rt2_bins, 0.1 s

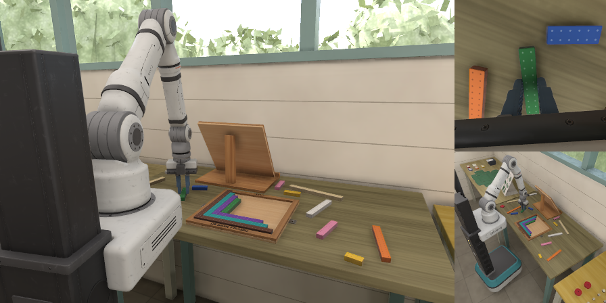R 486 11 22, 0 0 -100, 23 -97 0, 20. Base. Camera -539 -412 440, 94 23 -24, 23 -97 -2

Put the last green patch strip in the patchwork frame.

0 128 128 130 128 128 128 254 128 128 128
